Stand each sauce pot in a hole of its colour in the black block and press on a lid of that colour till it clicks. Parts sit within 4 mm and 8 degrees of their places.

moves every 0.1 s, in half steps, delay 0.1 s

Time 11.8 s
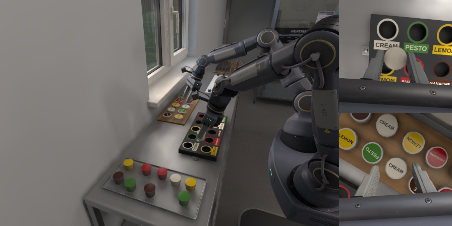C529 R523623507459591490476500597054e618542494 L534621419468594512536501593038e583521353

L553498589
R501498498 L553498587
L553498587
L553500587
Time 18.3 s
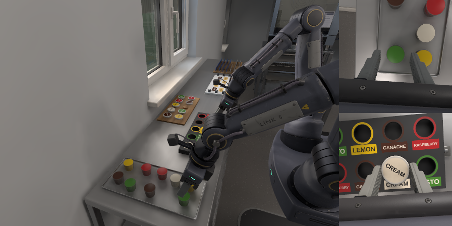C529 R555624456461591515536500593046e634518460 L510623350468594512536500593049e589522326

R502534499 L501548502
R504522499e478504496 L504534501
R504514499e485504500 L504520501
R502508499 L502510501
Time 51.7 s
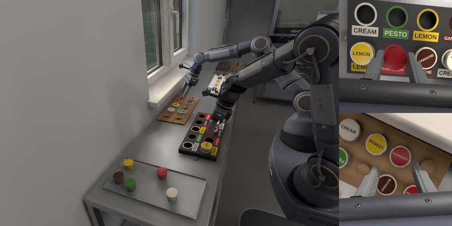C529 R520623525458591493485500599055e614550499 L543621425468594512536500593038e586520359

R471536509 L503536495
R479538506 L503542495
R492532500 L503538497
R500530500 L504530499
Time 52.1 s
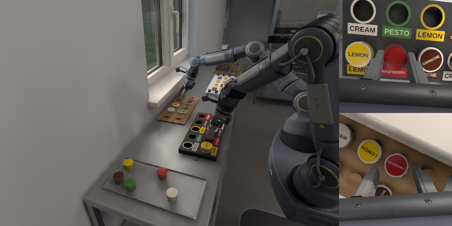C529 R515629527459591493485501599055e609556500 L543627425468594512536500593038e585521363

R502526499 L501520498
R501518498 L501512498
R501508496 L501506498
hold
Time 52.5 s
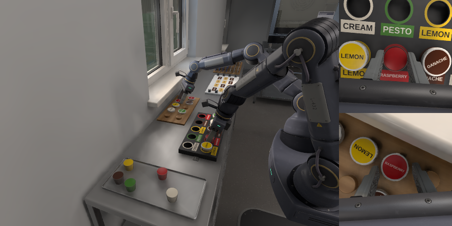C529 R515636527458591493485500599055e608558501 L543633425468594512536500593038e584523366

R501498498
R501498498500500500490 L501500498500500500511
R501498498
hold
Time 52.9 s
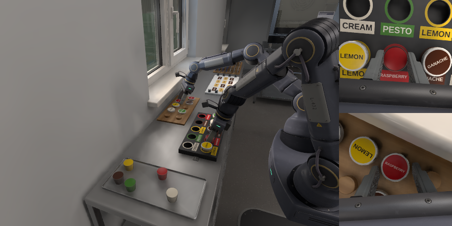C529 R515636527458591493485500599055e608558501 L543633425468594512536500593047e584523366

hold
hold
hold
R501494498500500500497 L501494498
R501476498 L501478498
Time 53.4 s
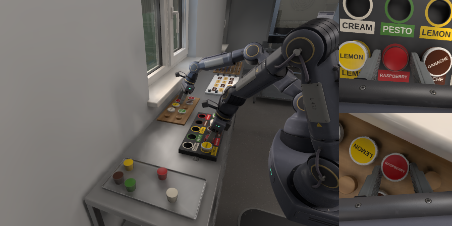C529 R515636527458591493485501599047e608558501 L543633425468594512536500593049e584523366

R501458496 L499460496
R506448479501502502500 L486452487
R513452459500506500500 L472454475
R519460436502510499500 L455464461
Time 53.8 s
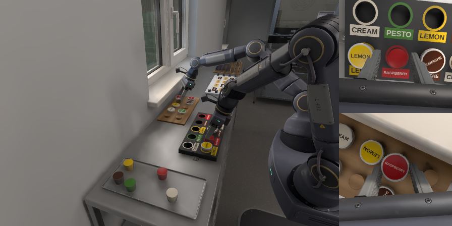C529 R515628524458590494486501599047e609555500 L541625423468594512536500593049e585521361

R522470420502512499500 L442474451
R527482407500512500500e529446464 L431486443
R528494404500514500500 L429496442
R527498402500514500500 L429500442
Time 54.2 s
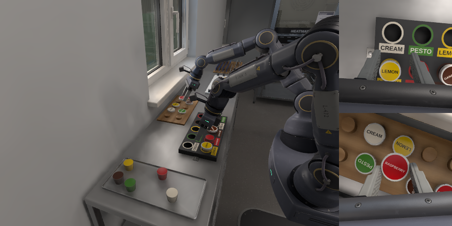C529 R520623507458591498495500600047e616542492 L528621413468594512536500593049e583521352

R527498402500514500500 L428498440
R529498400498514501500 L428498440
R529498400500514500500 L426498441
R529498402499514498500 L429498442
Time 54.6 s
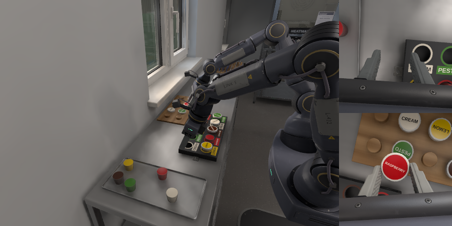C529 R526623486457590502506500600047e619532482 L512621400469594512536500593049e578523347

R527498402499514498500 L429498442
R527498402500514500500 L428498440
R529498402500514500500 L428500440
R531498401500514500500 L428498440
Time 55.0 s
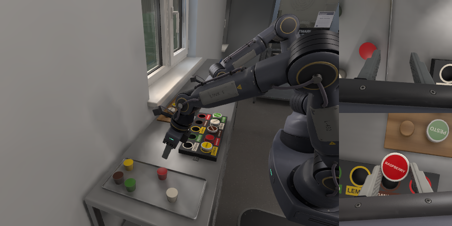C529 R532623465458591507516500599047e620525469 L496621388469594512536500593049e572527343

R529498402498516501500 L429498442
R529500402498516501500 L429498442
R529500402499514498500 L427498442
R529500406499514498500 L432498445
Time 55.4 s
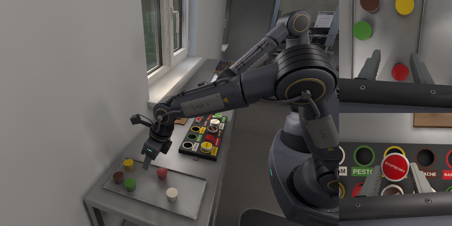C529 R538623444459590511527500596047e621521455 L480621375469594512536500593049e565532339

R526498411500514500500 L437498448
R522498433500510500500 L451498460
R517498451500506500500 L464498471
R510500476 L483498486
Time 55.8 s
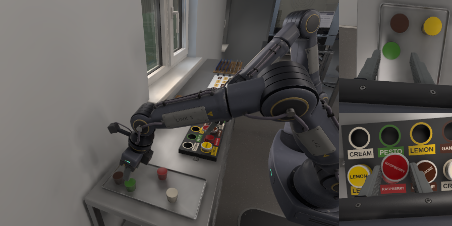C529 R542622427460591515535500594047e622520443 L467621365469594513536500593049e557539337

R506500492498502501500
hold
R502498501
hold
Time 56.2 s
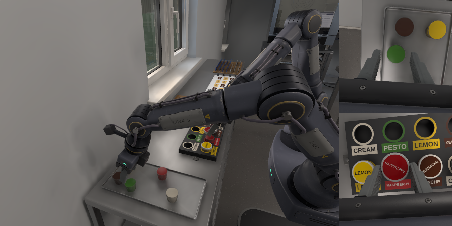C529 R543623424461591515536500593047e622520441 L466621364468594512536500593049e556540336

hold
R503500503 L503496503
hold
R503500503
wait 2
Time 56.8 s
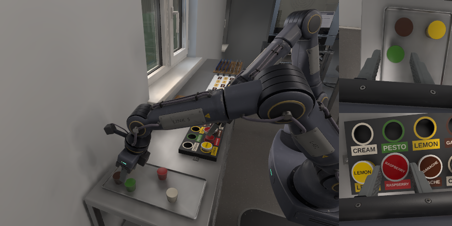C529 R543623425461591515536500593047e622520441 L466621364468594512536500593049e556540336

R506498500 L503514503
R510502497 L501532504
R510518497 L501540504
R508532498 L501540502
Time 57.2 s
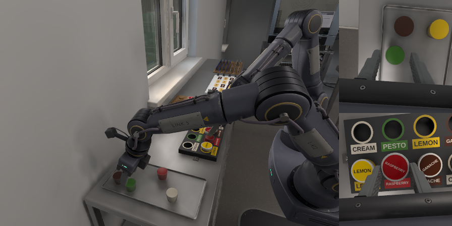C529 R544624424460591515536500593047e622520441 L466625364468594512536500593049e555541337

R504534501 L502534501
R504526501 L504526501
R504518501 L504516501
R502510501 L502508499
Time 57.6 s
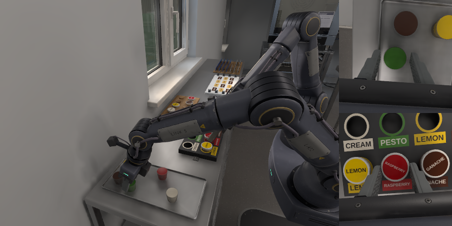C529 R545631424461591515536500593047e619522437 L466633365468594512536500593049e553544337

R501504502
hold
R502500501500500500508 L503498503500500500486
hold
hold
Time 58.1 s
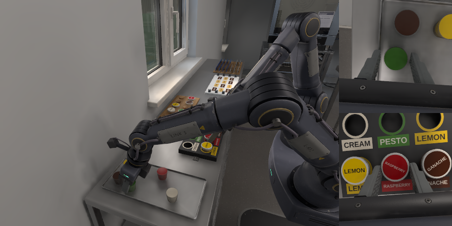C529 R545631424460591515536500593047e618522437 L466633365468594512536500593049e552544337

hold
hold
hold
R502494501 L502492501
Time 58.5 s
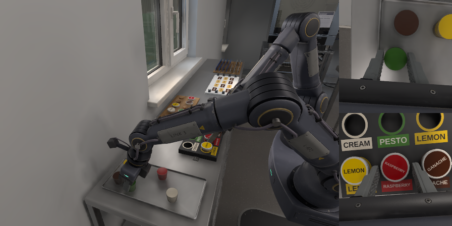C529 R545631424461591515536500593055e618522437 L466633365468594512536500593038e552544337

R502478501 L502472501
R501462502 L502450501
R498458513 L508444506
R492466529 L515452514
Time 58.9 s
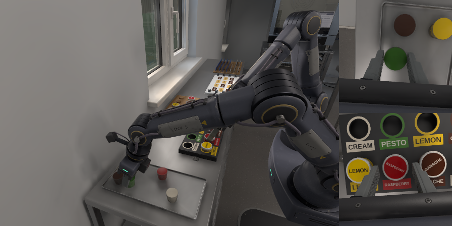C529 R544625425461591515536500593055e621520441 L466625365468594512536500593038e555541337

R483482547 L529466533
R476494561 L544480552
R475498570 L559490566
R473498573 L566496574
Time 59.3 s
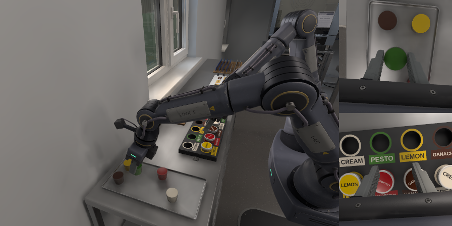C529 R539623437461591515536500593055e621521448 L474621375468594512536500593038e560535340

R472498575 L569496578
R472498575 L569498578
R472498575 L568498576
R472500575 L569498578e521484527
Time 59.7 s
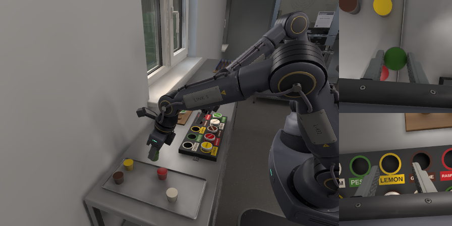C529 R533623453461591515536500593055e618523456 L489621391468594512536500593038e567530346

R472500573 L568498576e519486528
R473498571 L566500574e518488532
R473498573 L566498576e517490537
R472500573 L568498576e518492539
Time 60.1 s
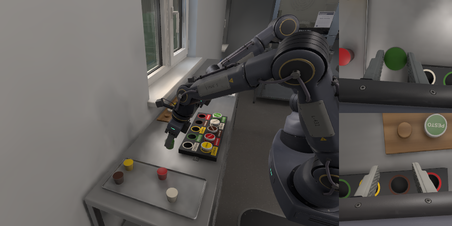C529 R526623469461591515536500593055e615526463 L503620408468594512536500593038e571527353

R472500575 L568498576e518494540
R472498573 L566500574e517496543
R473498571 L565500572e517498543
R474498562 L559498566e516500539
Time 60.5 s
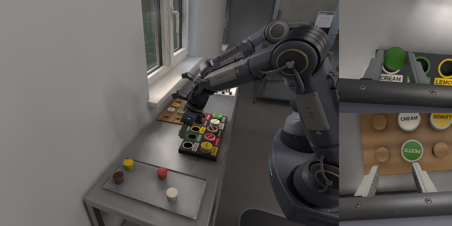C529 R520623485461591515536500593055e611531471 L517621424468594512536500593038e575526362

R481498549 L549498552
R487498533 L534498536
R493498519 L520498519
hold
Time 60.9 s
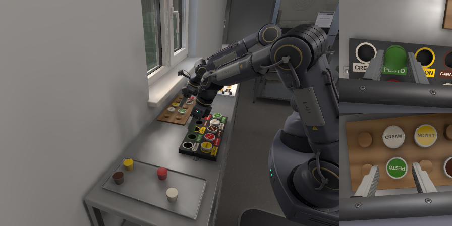C529 R516623493461591515536500593055e609534474 L524620432468594512536500593038e578526367

hold
hold
hold
hold
R501496496 L501500498
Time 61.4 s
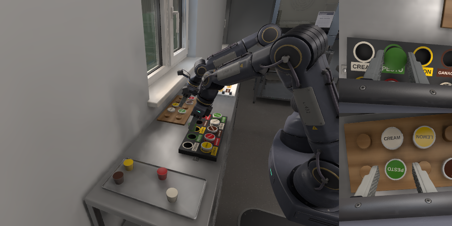C529 R516623494461591515536500593055e609534475 L524620433468594512536500593038e578526367

L499500496
hold
hold
hold
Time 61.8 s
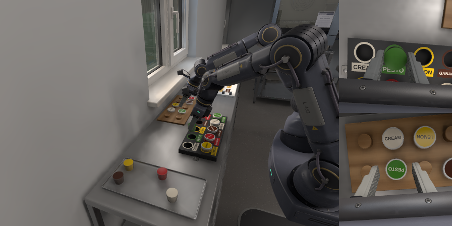C529 R516623493461591515536500593055e609534475 L524621432468594512536500593038e578526367

R503526497 L503524497
R503552497 L505548496
R502556499 L503554497
R502542499 L501542498
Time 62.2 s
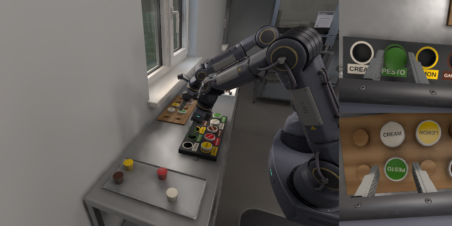C529 R516631493461591515536500593055e606537475 L524629432468594512536500593038e576528370

R501526498 L503526497
R503516497 L504514499
R502506499 L502504499
hold
